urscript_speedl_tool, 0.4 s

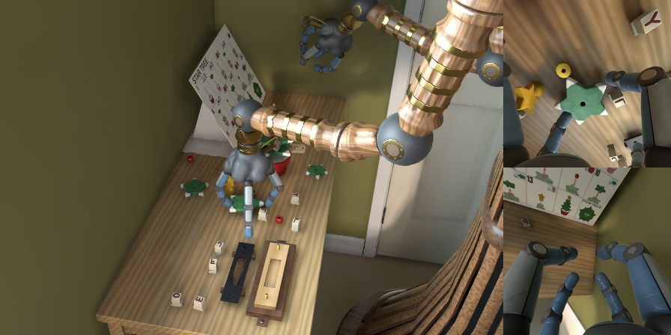R 195 812 1668, -46 78 44, 69 -1 73, 51, tips 0 -35 179, 35 0 179, 0 35 179, -35 0 179. L -9 1006 1171, 0 100 0, 100 0 0, 90, tips 0 55 179, 146 0 158, 0 -55 179, -146 0 157. Base. Camera 1034, 0 60 80, 100 0 0

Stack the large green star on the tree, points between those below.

speedl(in_tool([0.000, 0.000, 0.000, 0.00, 0.00, 0.00]), a=5) # right
rq_move(188) # right
set_thumb([0.000, 0.000, 0.000]) # right
set_index([0.000, 0.000, 0.000]) # right
set_middle([0.000, 0.000, 0.000]) # right
set_ring([0.000, 0.000, 0.000]) # right
speedl(in_tool([0.000, 0.000, -0.001, 0.00, 0.00, 0.01]), a=5) # left
rq_move(145) # left
set_thumb([0.000, -0.011, 0.000]) # left
set_index([0.000, 0.000, 0.000]) # left
set_middle([0.000, 0.012, 0.000]) # left
set_ring([0.000, 0.000, 0.000]) # left
set_base([0.000, 0.000, 0.000])
